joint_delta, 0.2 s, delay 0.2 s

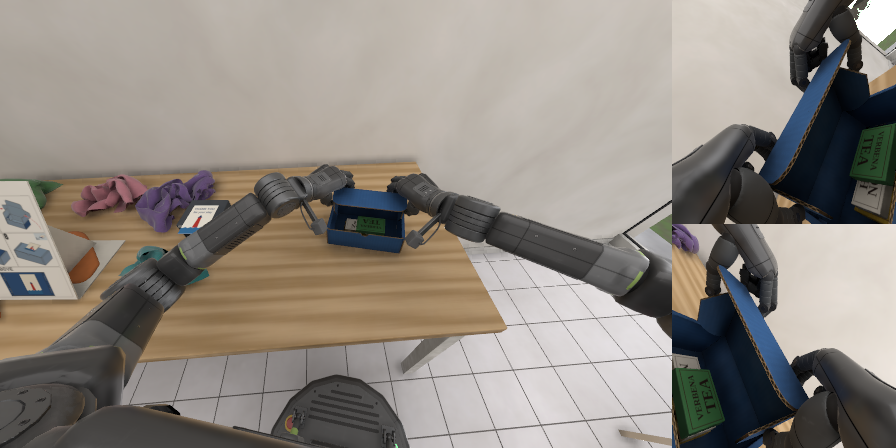R joints 77 45 -85 109 21 -38 47, 576 -77 942, 54 11 -84, 61 63 48, 45, tips 15 17 124, 23 77 125, 6 76 125, -10 40 66, -21 39 60. L joints 47 36 -45 108 33 -48 8, 578 88 941, 53 -12 -84, -60 64 -47, 45, tips 15 -17 124, 24 -77 125, 7 -77 125, -10 -40 66, -21 -39 60. Torso joints 269. Base. Head 10 45. Camera 102 13 1357, 66 12 -75, 17 -99 -1

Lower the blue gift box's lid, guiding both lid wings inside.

R380542539508265653481465t502523496i499489499m500490497r500500497l501501496 L447579443503503744360463t502476495i499513498m499512497r500500497l500500497 B500500500 E499500
